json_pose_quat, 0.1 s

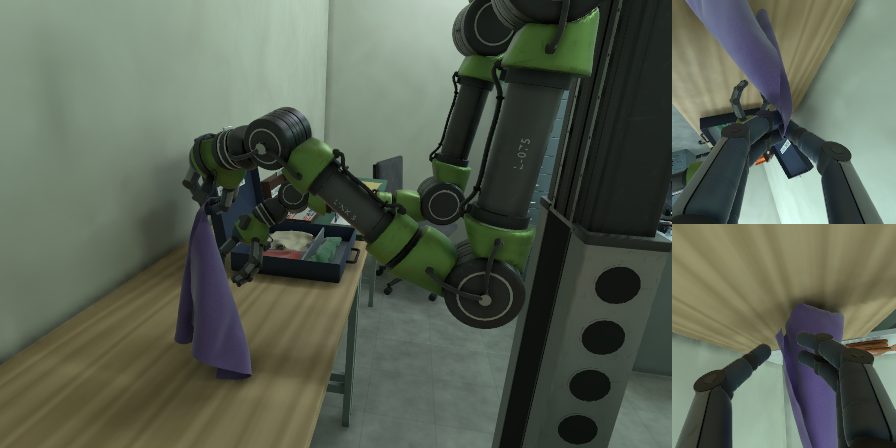R 580 -27 947, 17 70 -70, -97 24 0, 28, tips 0 -23 146, 12 22 147, -12 22 147. L 562 101 1148, 45 -49 -74, 89 15 44, 0, tips 0 3 145, 12 -3 147, -12 -3 146. Base. Camera 219 775 1356, 15 -94 -31, -98 -17 5
{"right": {"position": [0.580, -0.027, 0.947], "rotation": [0.306, -0.569, 0.725, 0.241], "gripper": 0.028, "thumb": [0.000, -0.023, 0.146], "index": [0.012, 0.022, 0.147], "middle": [-0.012, 0.022, 0.147]}, "left": {"position": [0.562, 0.101, 1.148], "rotation": [0.357, 0.651, 0.670, -0.021], "gripper": 0.000, "thumb": [0.000, 0.003, 0.145], "index": [0.012, -0.003, 0.147], "middle": [-0.012, -0.003, 0.146]}, "base": [0.000, 0.000, 0.000]}

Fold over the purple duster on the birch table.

{"right": {"position": [0.583, -0.019, 0.940], "rotation": [0.317, -0.555, 0.732, 0.237], "gripper": 0.021, "thumb": [0.000, -0.018, 0.145], "index": [0.012, 0.019, 0.146], "middle": [-0.012, 0.019, 0.146]}, "left": {"position": [0.562, 0.102, 1.148], "thumb": [0.000, -0.027, 0.124], "index": [0.012, 0.024, 0.131], "middle": [-0.012, 0.019, 0.133]}}
